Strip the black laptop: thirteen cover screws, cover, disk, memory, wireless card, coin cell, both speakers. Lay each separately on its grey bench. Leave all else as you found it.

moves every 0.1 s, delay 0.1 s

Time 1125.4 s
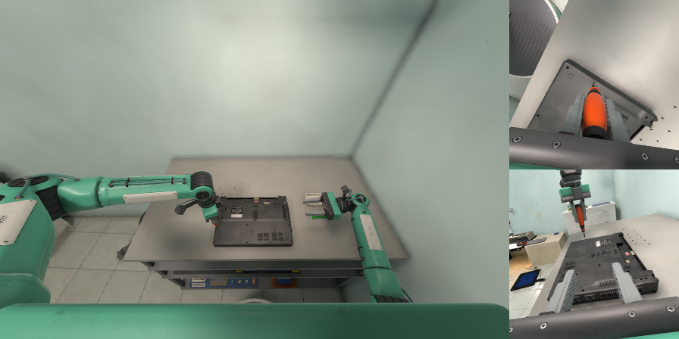C546 R555657349401512499499499600050e595647257 L459658334500600499483501599026e374579305 E500546

L500499499500559500500
L500499499500560500500
L499499499500561500500e503488506
L500499500501561500500
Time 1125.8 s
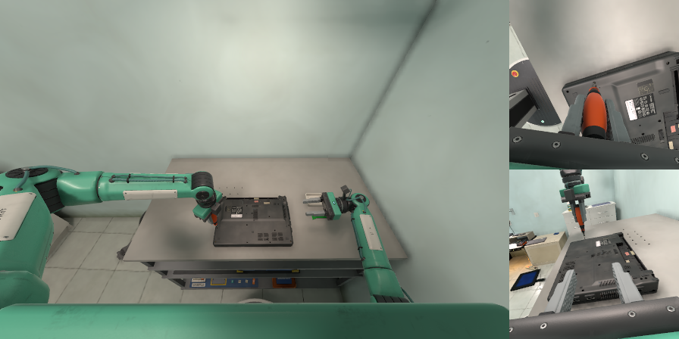C546 R555657349401512499499500600050e595647257 L459658334500600499566501575026e375573308 E500546

L500499499500560500500
L500499499500559500500e504487506
L500498499500559499500
L501498499500560500500
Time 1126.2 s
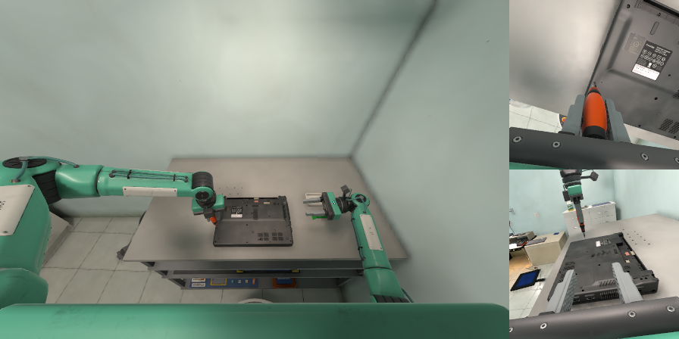C546 R555657349401512499499499600050e595647257 L459658334500600500600500496026e376568310 E500546

L500499499500560500500
L500499499500561500500e504489505
L500500499500557500500
L500503499500535500500
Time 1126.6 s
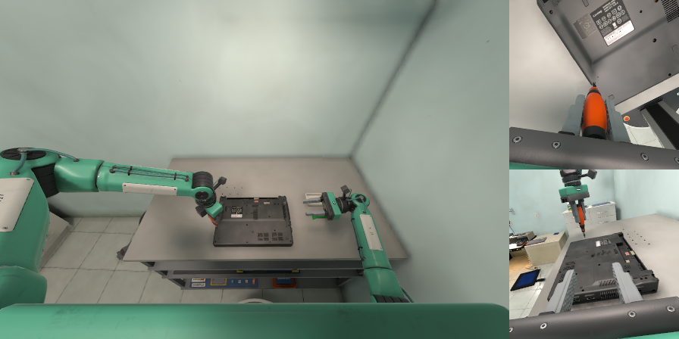C546 R555657349401512499499500600050e595647257 L459658334500600500560500420026e378564312 E500546

L500505499500508500500
L499504499500477500500
L499504499500453500500e498511497
L499504499500441499500e498512496
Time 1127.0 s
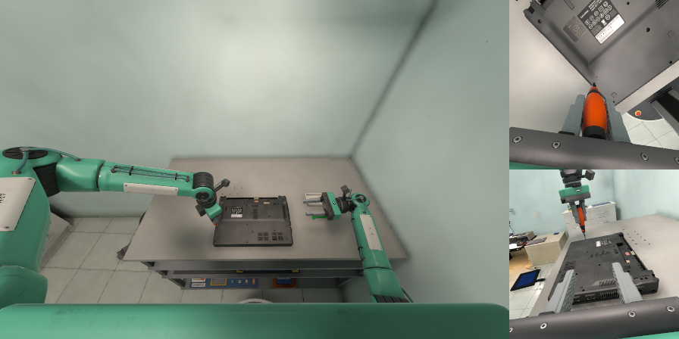C546 R555657349401512499499499600050e595647258 L459659335500600500578500437026e377566312 E500546

L499504499500439500500e497512496
L499504499500437500500
L499504498500438500500
L500504498500438500500
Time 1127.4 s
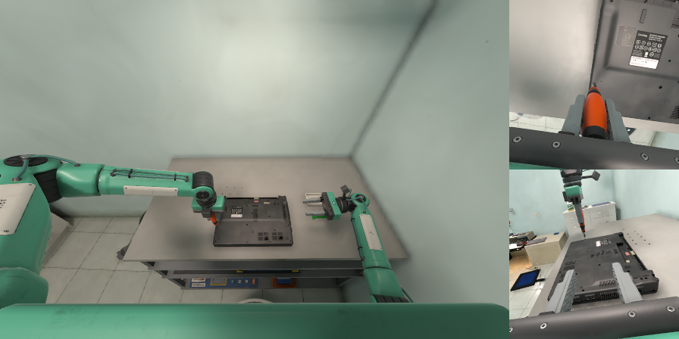C546 R555657349401512499499499600050e595647258 L459658335500600499598500520026e376570310 E500546

L500504499500438500500
L500504499500439499500e498512495
L500504499501438499500
L500504498501438500500
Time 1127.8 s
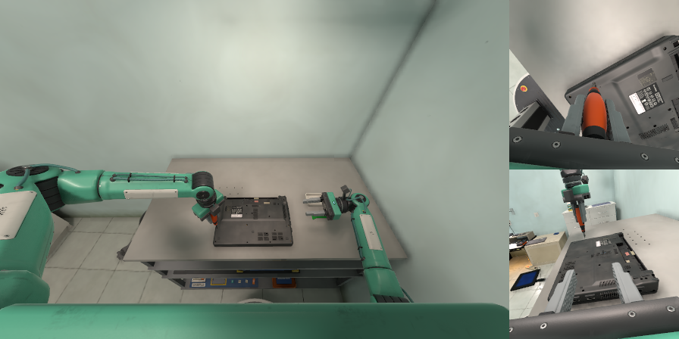C546 R555657349401512499499499600050e595647258 L459659335500600500546501589026e375575308 E500546

L500504499500437499500
L500504499500438499500
L500504499500438499500e499514494
L500504499501439499500e499513494
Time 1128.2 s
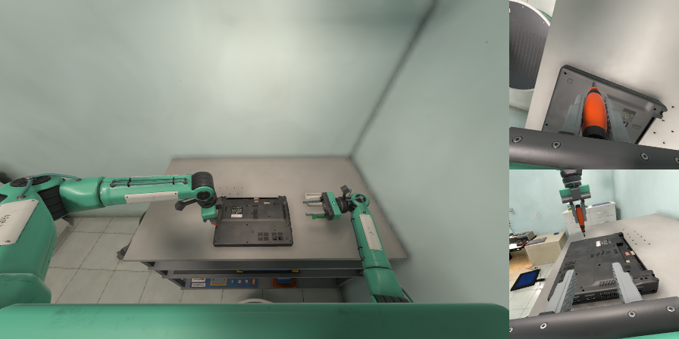C546 R555657349401512499499499600050e595647258 L459659335500600499458500591026e374581305 E500546

L500504499501439499500e499515493
L500504499500439499500e499516492
L500504499500437499500e500516492
L500504499501438500500e500516492
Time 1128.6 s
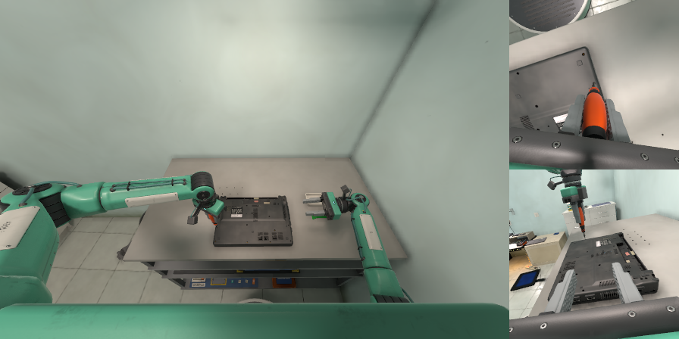C546 R555657349401512499499499600050e595647258 L459659335500600499403500525026e374587302 E500546

L500504499501438500500e501517492
L500504500501438499500e501517492
L500504499500438499500e501517492
L499504499500439500500e502517492
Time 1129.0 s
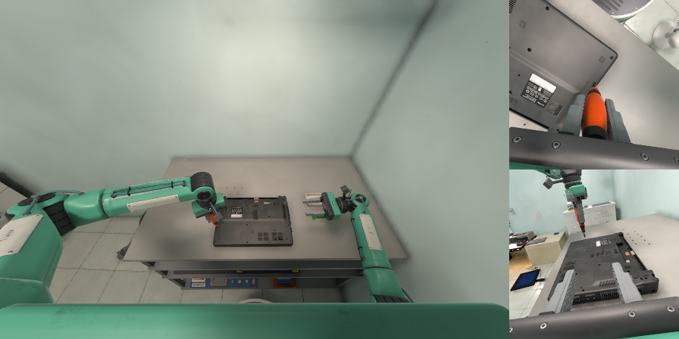C546 R555657349401512499499499600050e595647258 L459658335500600500421500439026e374593299 E500546

L500504499500439500500e502517492
L500504499501438500500e502517491
L499504499501443500500e503516491
L499502499500464499500
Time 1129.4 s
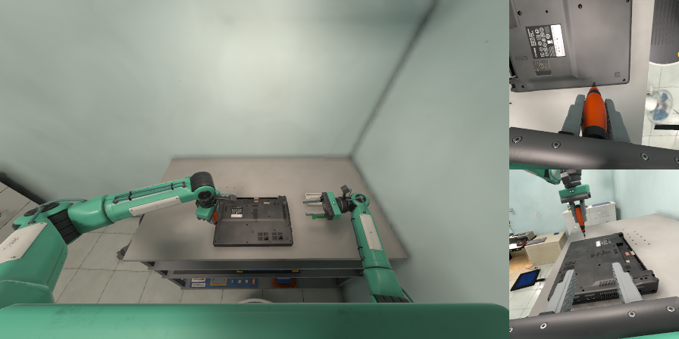C546 R555657349401512499499499600050e595647258 L459659335500600500496500400026e375599296 E500546

L499500499500486500500
hold
L500499499
L499495499
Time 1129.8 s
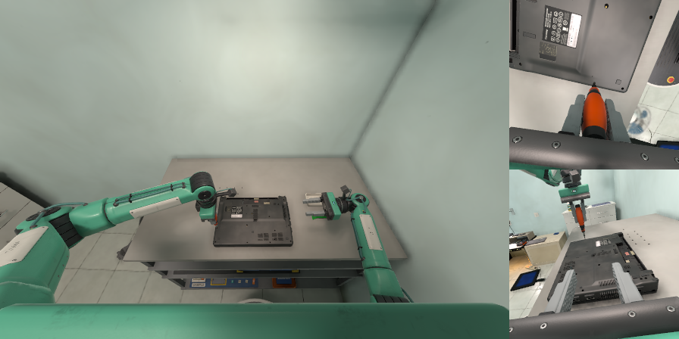C546 R555657349401512499499500600050e595647258 L459659335500600500508500400026e375600295 E500546

L499491499
L500490499
L500490499
L500491499
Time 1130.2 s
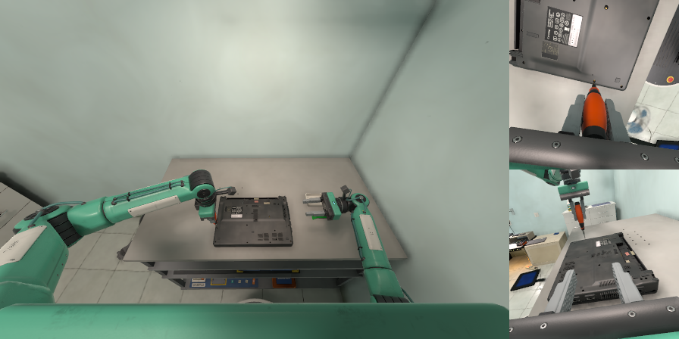C546 R555657349401512499499499600050e595647257 L459655335500600500508500400026e375599296 E500546

L500492499
L500495499
hold
hold
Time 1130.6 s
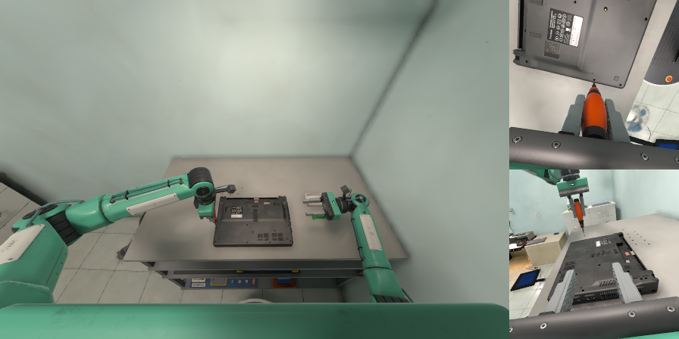C546 R555657349401512499499500600050e595647257 L459653335500600500508500400026e374598296 E500546

L495497507502512500500
L488496516505525501500
L481497525507539503500e491481503
L476498532509550506500e489477503
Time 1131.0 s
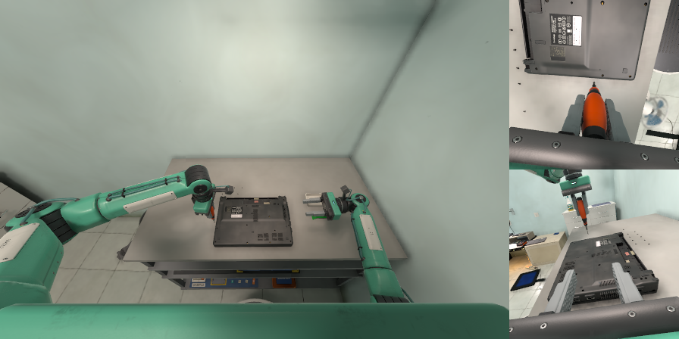C546 R555657349401512499499499600050e595647258 L455652341499600506474506404026e372594296 E500546

L472499536510556507500e487477499
L472500536509557508500e486481495
L472500535509555510500e489483496
L472500536509555513500e491483498
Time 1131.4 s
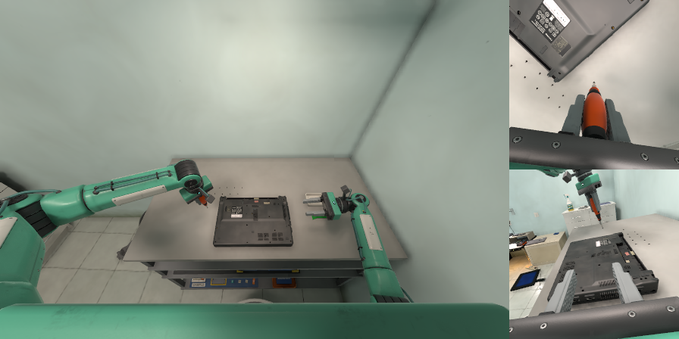C546 R555657349401512499499499600050e595647257 L443653357498598521411508455026e366585295 E500546

L473500536509555516500e493482500
L473501535509554517500e494483500
L474505534509551517500e496488500
L475511533509548517500e498493500
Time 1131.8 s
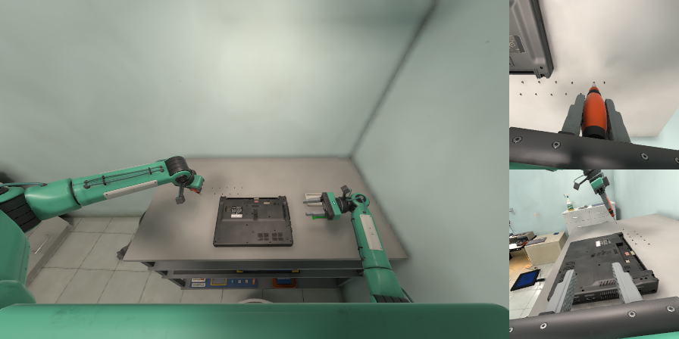C546 R555657349401512499499500600050e595647257 L431654372498593536406486532026e363578294 E500546

L477519530508542517500e502498503
L480523527507536517500
L486521521506528514500
L491516514504520509500
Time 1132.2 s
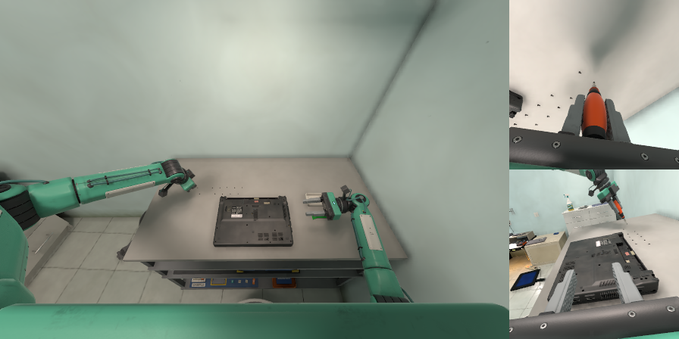C546 R555657349401512499499500600050e595647257 L422663384499589546442462572026e364578296 E500546

L496510506502511505500
L499506499
L500504496
L501502496
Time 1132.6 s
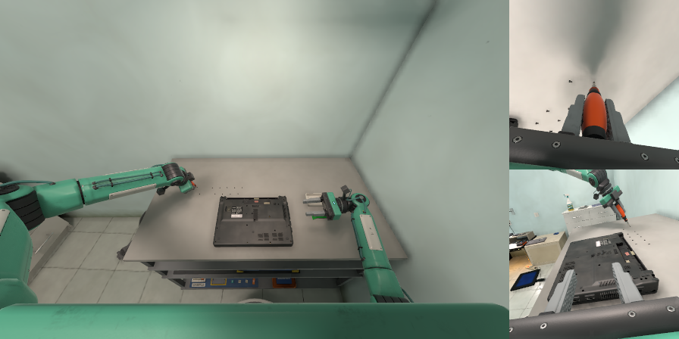C546 R555657349401512499499499600050e595647257 L421667386500588547451459577026e365579296 E500546

L501501497
L500501496
L500500496
L500499494
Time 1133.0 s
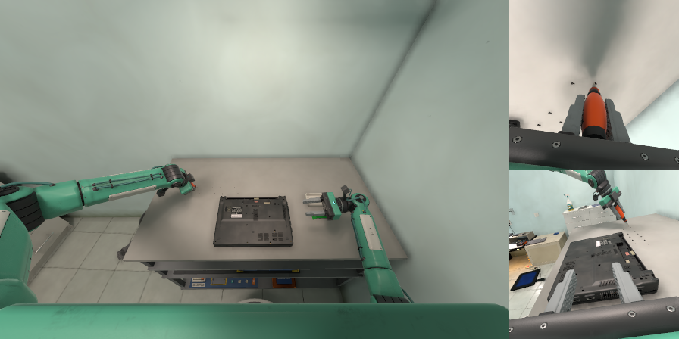C546 R555657349401512499499500600050e595647257 L421668385500588547451459577026e365579295 E500546

L501495493
L501489493
L501483495
L500480497
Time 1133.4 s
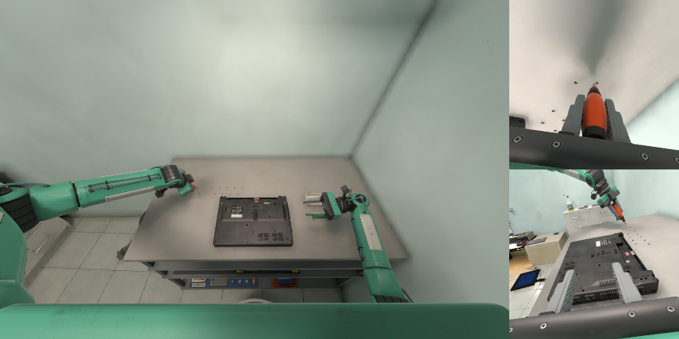C546 R555657349401512499499499600050e595647257 L421664382500588547451459577026e363578294 E500546

L500479498
L500481499e498490501
L500489499
L501495499
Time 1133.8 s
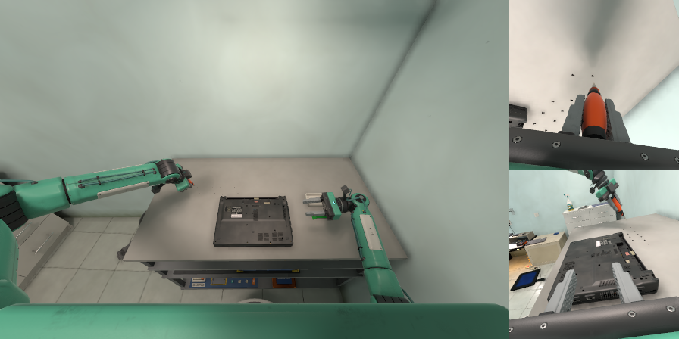C546 R555657349401512499499500600050e595647257 L421657382500588547451459577026e361574293 E500546

hold
hold
L504498497499510504500
L510497495497522509500
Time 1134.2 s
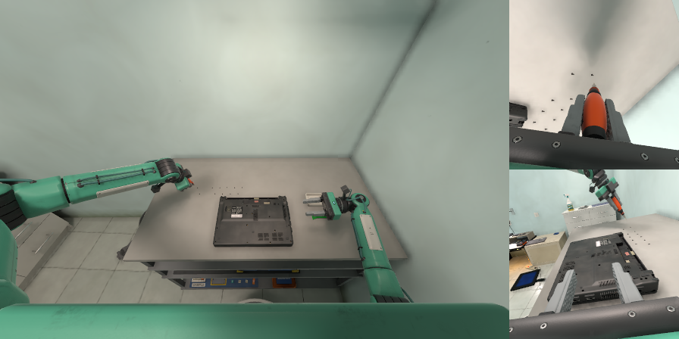C546 R555657349401512499499499600050e595647257 L421657382500588547456458580026e361573293 E500546

L517496494495535514500
L522496492493545518500e513485519
L525496492492549520500e517483523
L526496492492551521500e520482525
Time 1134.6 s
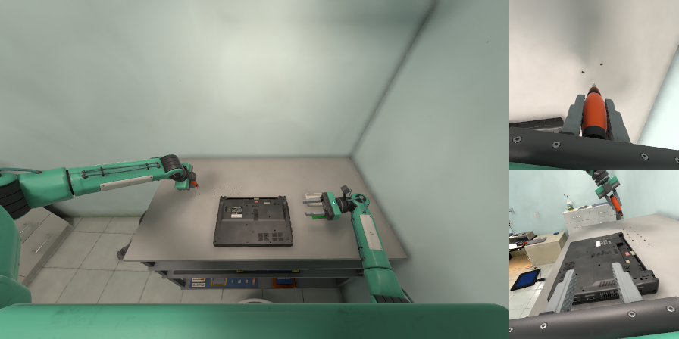C546 R555657349401512499499499600050e595647257 L430656379504593536521464591026e366567300 E500546

L527496491492551520500
L526496490493551517500
L525496490493553514500
L523497491493554511500e518490516
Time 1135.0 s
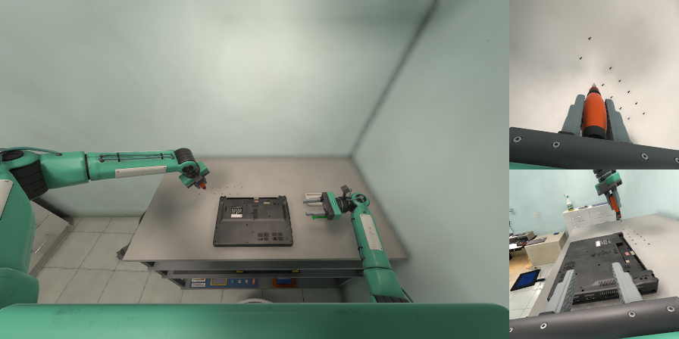C546 R555656349401512499499500600050e595647257 L441655375502597523586486550026e374562309 E500546

L524497492492554509500e522491518
L526497492492554508500e524496518
L528498491492553508500e526498518
L528501491492550507500e528500518
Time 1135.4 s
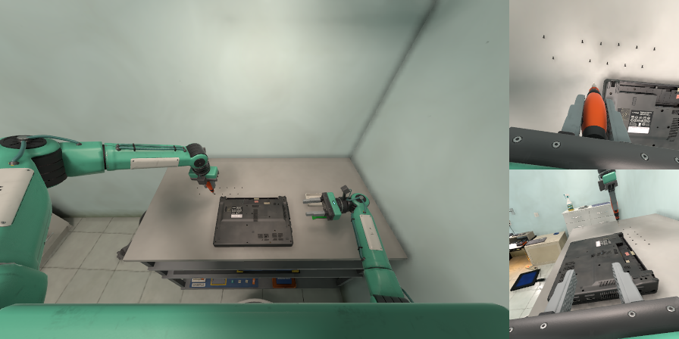C546 R555657349401512499499499600050e595647257 L452655372502600509596500473026e383559316 E500546

L524503492493538505500e525503515
L518504494494525502500e520506511
L509502496497513500500e511504506
hold
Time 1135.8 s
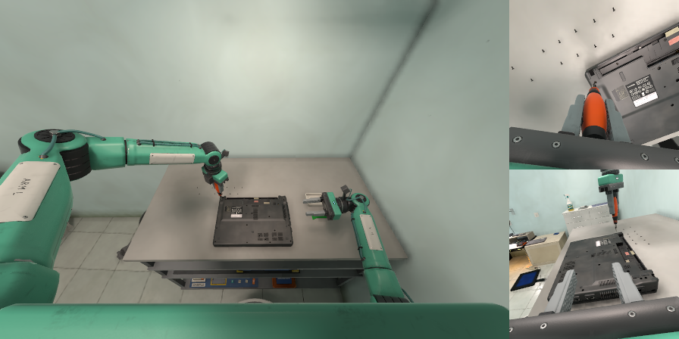C546 R555657349401512499499500600050e595647257 L460656370500600500577500437026e391560321 E500546

L500499498500500500500
hold
L500500499
L499503499
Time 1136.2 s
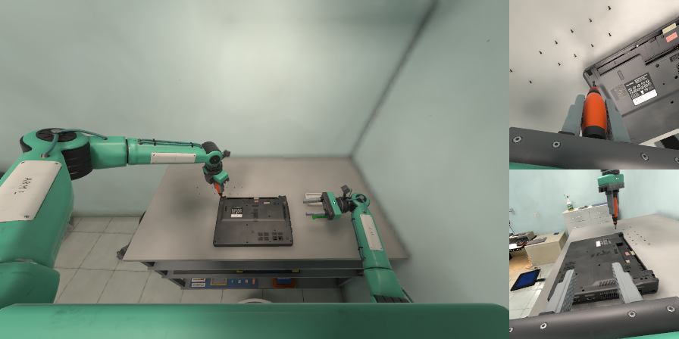C546 R555656349401512499499500600050e595647257 L460656370500600499577500437026e391559321 E500546

L499505499
L499505499
L500503499
L500503499
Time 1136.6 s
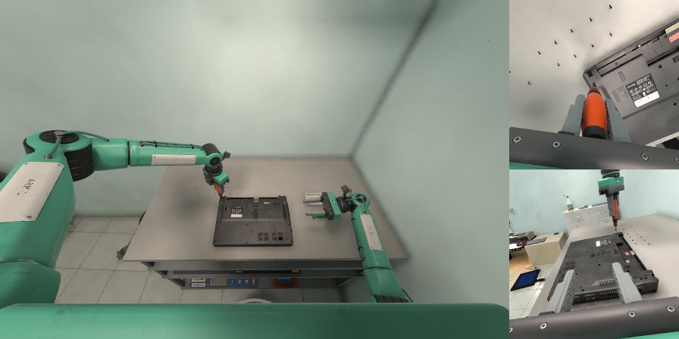C546 R555656349401512499499500600050e595647257 L460658370500600499577500437026e392561321 E500546

L500504499500496500500
L499504499500475500500
L499504499500453500500e501503500
L499504499500442500500e501502500
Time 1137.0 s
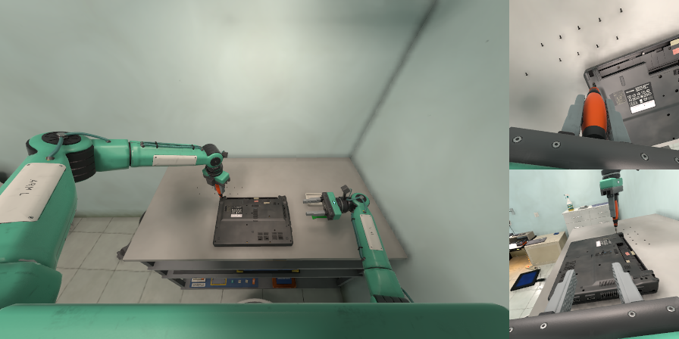C546 R555656349401512499499499600050e595647258 L460658371500600499594500467026e392562322 E500546

L499504498500439500500e501505500
L499504498500439500500e501507500
L499504498500439500500e501506500
L500504498500439500500e501505500
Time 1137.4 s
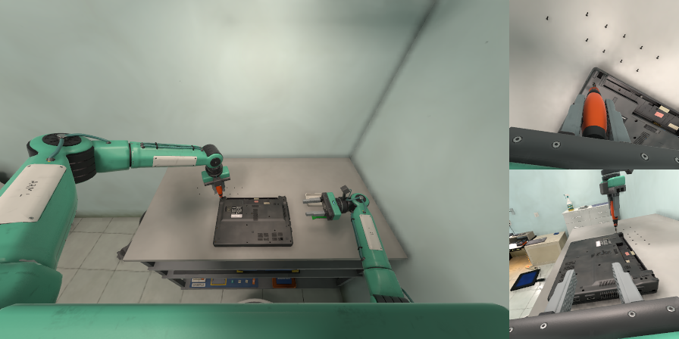C546 R555657349401512499499499600050e595647258 L460659371500600500585500553026e392563322 E500546

L500504498500439500500e501505500
L500504498500439499500e502505501
L500504498500439499500e501506500
L500504498500440499500e501506500
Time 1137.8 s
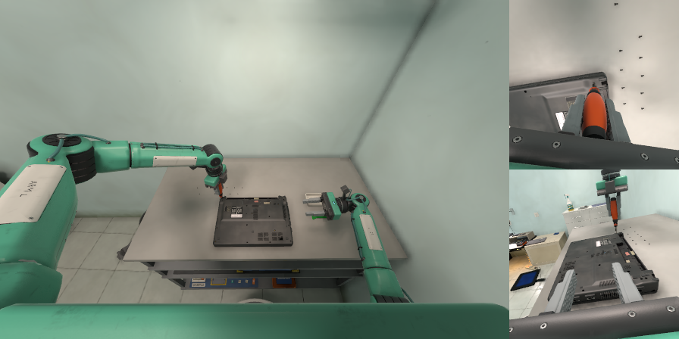C546 R555657349401512499499499600050e595647258 L460659370499600500512500599026e391563321 E500546

L500504499500439499500e501506500
L500504499500438499500e499505499
L500504499501438499500e499505499
L500504498501439500500e501506500
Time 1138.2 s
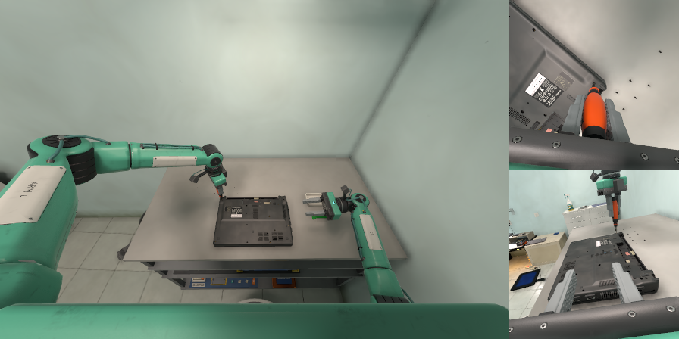C546 R555656349401512499499500600050e595647258 L459658370500600499430500571026e391563321 E500546

L500504499501439500500e500507499
L500504499501439499500e501507500
L500504499501439499500e498506498
L500504499501439499500e501506500
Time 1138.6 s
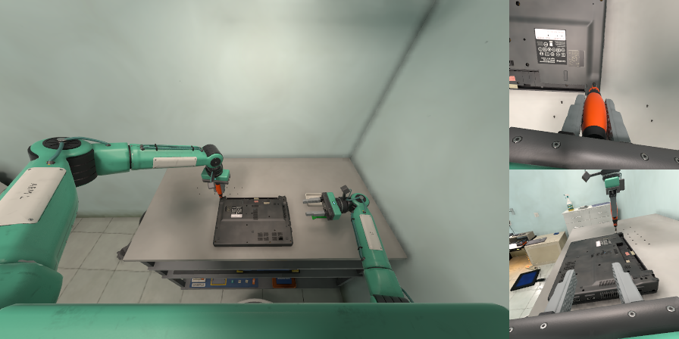C546 R555657349401512499499499600050e595647258 L460659370499600500401499489026e391565321 E500546

L500504499501439499500e501506500
L500504499501439499500e501507500
L500504500501439499500e500508499
L500504500501439499500e500507499
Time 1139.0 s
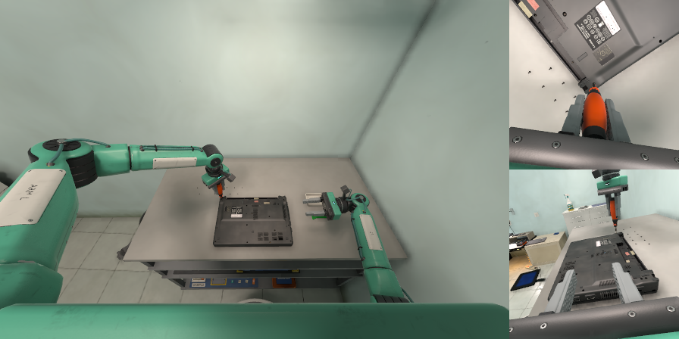C546 R555657349401512499499499600050e595647258 L460659370499600500446499416026e390566321 E500546

L499504499501439499500e501507500
L499504499501438500500e500507499
L499504499501442500500e500507499
L499504499500464500500e500505499
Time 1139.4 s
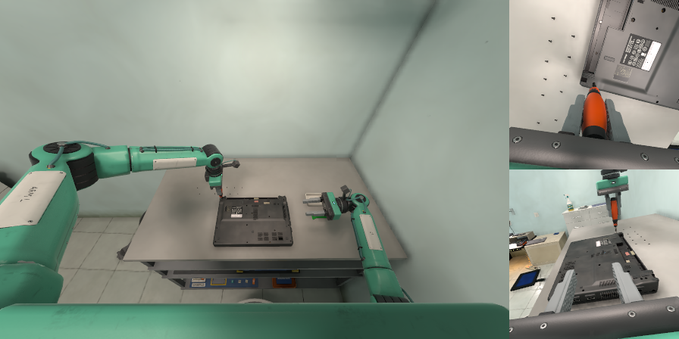C546 R555657349401512499499499600050e595647258 L460659370499600500530500405026e390568320 E500546

hold
L499504499501497500500
hold
hold
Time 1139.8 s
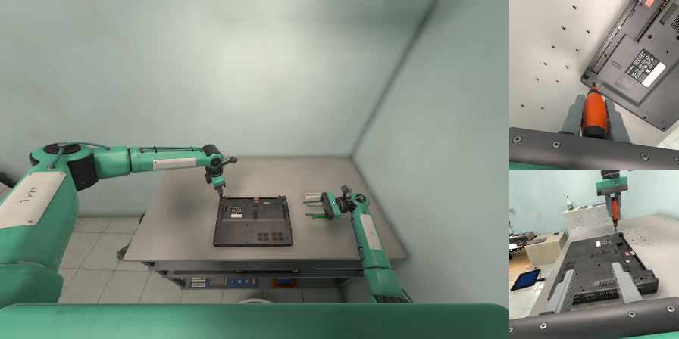C546 R555657349401512499499499600050e595647258 L460659370499600500541500409026e390568320 E500546

L499501500
L499498500500504500500
L499497500500525500500
L500497499500547499500e501497501
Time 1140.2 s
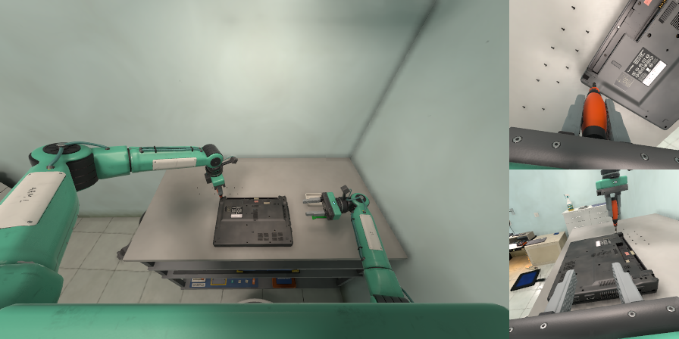C546 R555657349401512499499500600050e595647257 L460658370499600500527500404026e390568319 E500546

L500498498500558499500
L500499499500559500500e503497502
L499500499500560500500
L500499499500560500500e503497502
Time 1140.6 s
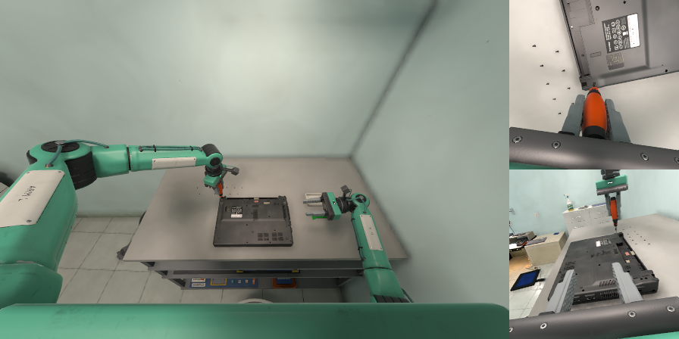C546 R555657349401512499499500600050e595647257 L460658370500600500443500418026e390566320 E500546

L500499498500560500500
L500498499500560500500e503497502
L499499499500560500500
L500499499501560500500e503498502
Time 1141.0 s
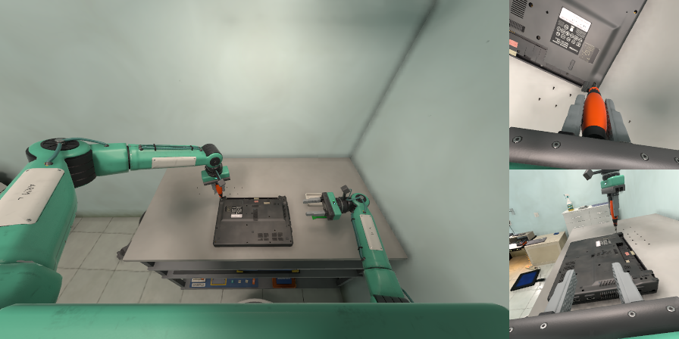C546 R555656349401512499499500600050e595647257 L460658370500600499400500492026e390565320 E500546

L500499499500560500500
L500499499500560500500e502498501
L499499499500560500500
L500499499500561500500e502498501
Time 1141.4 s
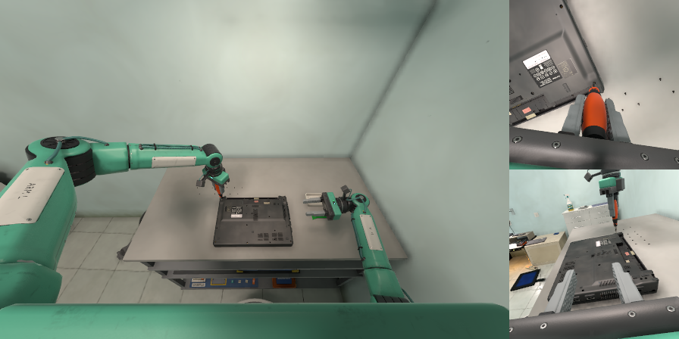C546 R555657349401512499499499600050e595647257 L460658370500600500432500573026e390564320 E500546

L500499499500560500500
L500499499501559500500e503498502
L499499499500560500500
L500499499500560500500e502499501
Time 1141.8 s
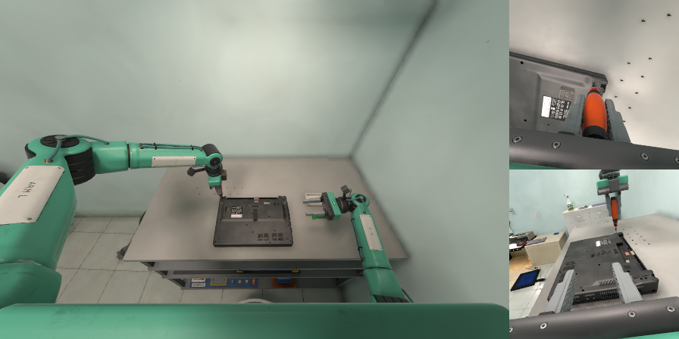C546 R555657349401512499499500600050e595647257 L459658370500600499515501599026e391563321 E500546

L500499499500560500500
L500499499501561500500e502499501
L500499499501560500500
L500498499500560500500e503498502
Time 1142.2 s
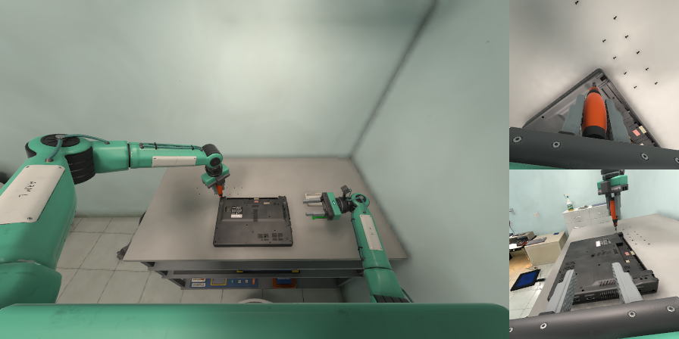C546 R555657349401512499499499600050e595647257 L460658370500600500586500551026e391563321 E500546

L500499499500561500500
L500499500500559500500e502498501
L499499499500560500500
L500499499500556500500
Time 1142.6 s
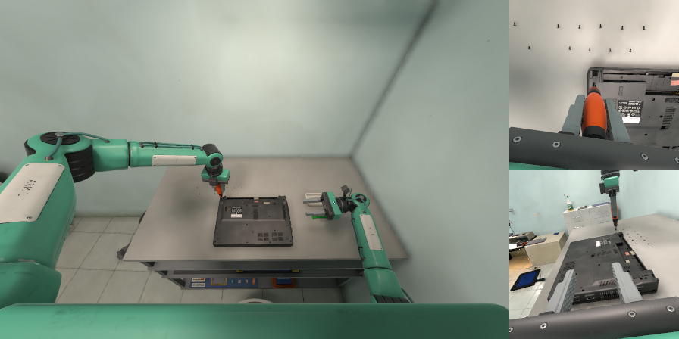C546 R555657349401512499499499600050e595647257 L460658370500600500593500464026e392561321 E500546

L500503498500535500500
L500505499500509500500e504501502
L499504499500477500500e504502502
L499504499500453500500e501504500
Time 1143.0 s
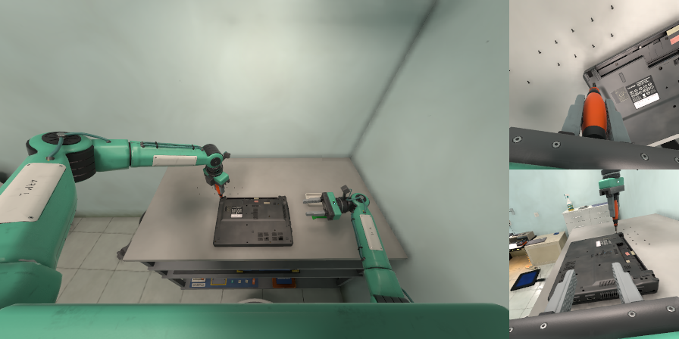C546 R555656349401512499499499600050e595647258 L460658371500600500586500449026e392562322 E500546

L499505499500441500500e501505500
L499504499500438500500e501505500
L499504498501438500500e501507500
L500504498501438499500e499505499
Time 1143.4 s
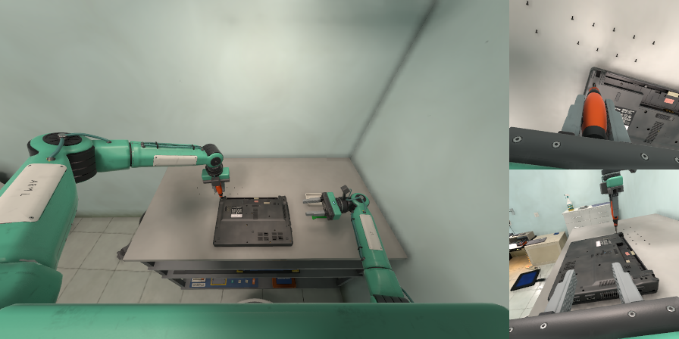C546 R555657349401512499499499600050e595647258 L460659371499600500595501532026e392563322 E500546

L500504499500438499500e501506500
L500504499500438499500e501506500
L500504499500439499500e502505501
L500504498501438499500
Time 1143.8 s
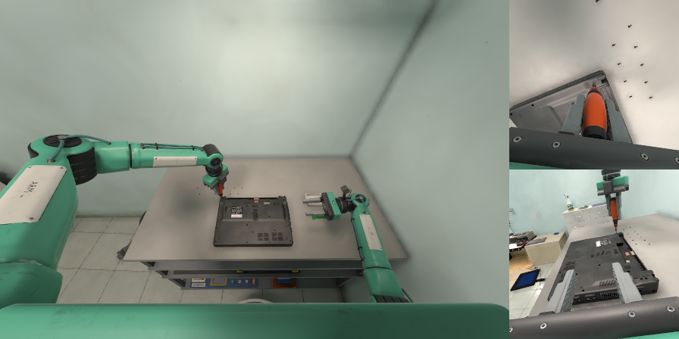C546 R555657349401512499499499600050e595647258 L459659371500600499534501594026e391563321 E500546

L500504499501438500500
L500504499500438499500e501506500
L500504499500438499500e501504500
L501505499501439500500e501504500
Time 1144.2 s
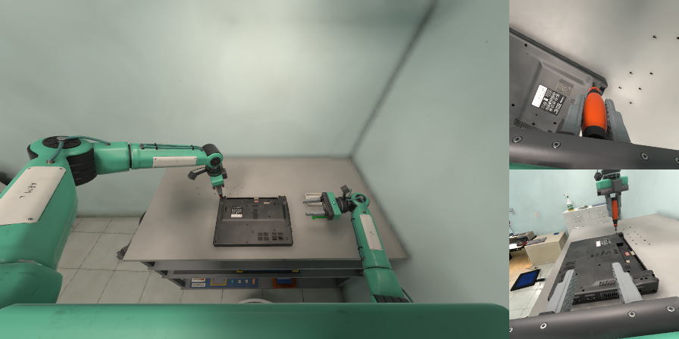C546 R555657349401512499499499600050e595647258 L459659371500600499448501585026e391564321 E500546

L501504499501438500500e500507499
L500504499501438499500e498507498
L500504499501438499500e498506498
L500504500501439499500e501506500
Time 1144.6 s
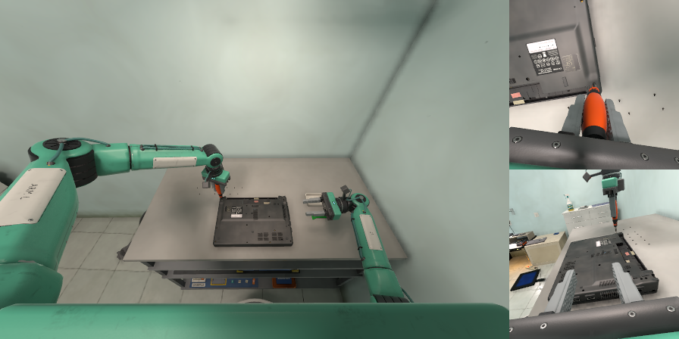C546 R555657349401512499499499600050e595647258 L460658370500600499401500512026e391565321 E500546

L500504500501439500500e500506499
L500504500501438500500e500507499
L500504499501438500500e500507499
L500504499501438499500e501506500
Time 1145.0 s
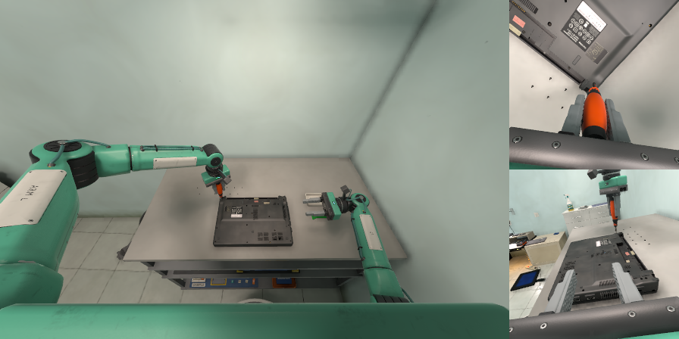C546 R555657349401512499499499600050e595647258 L460658370499600499429499430026e390567320 E500546

L500505499501439499500e501506500
L500505499501438500500e500507499
L500504499501437500500e500508499
L499504499501442500500e500507499
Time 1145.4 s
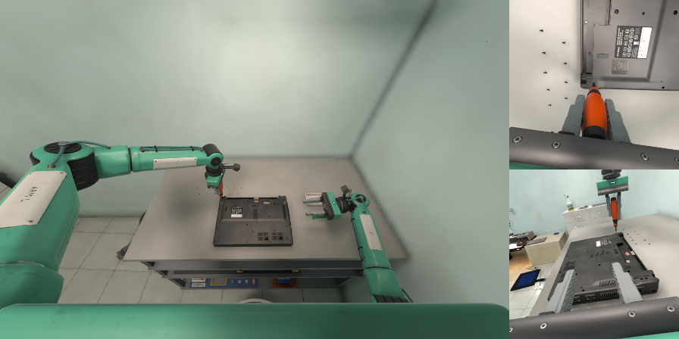C546 R555657349401512499499499600050e595647258 L460658371499600499510499400026e390568320 E500546

L499504499501463499500
L499504499501485499500
hold
hold
